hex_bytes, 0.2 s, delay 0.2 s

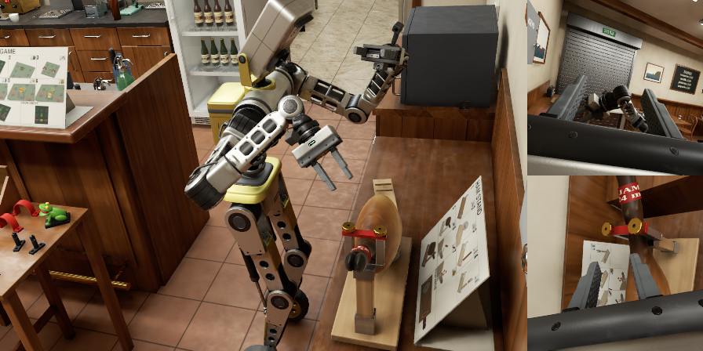R 106 678 1045, 47 65 -60, -83 56 -4, 38. L 239 502 1402, -50 -40 -77, -84 -1 55, 70. Base. Camera 1122, -6 53 85, 99 11 0

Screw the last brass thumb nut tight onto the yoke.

done
